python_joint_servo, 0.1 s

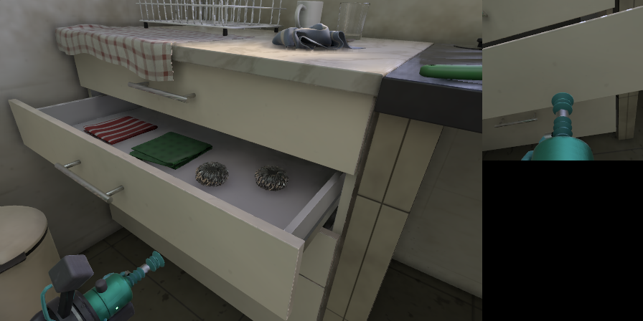R joints -53 69 4 4 -64 42 57, 321 558 32, 0 100 0, 100 0 0, 40. Torso joints 238. Camera 569 399 337, -51 72 -47, 80 60 3
arm.servo_j([-0.932, 1.200, 0.004, 0.004, -1.116, 0.727, 0.993])
arm.gripper.move(0.040)
torso.move(0.238)

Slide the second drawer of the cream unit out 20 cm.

arm.servo_j([-0.881, 1.198, 0.004, 0.004, -1.153, 0.769, 1.019])
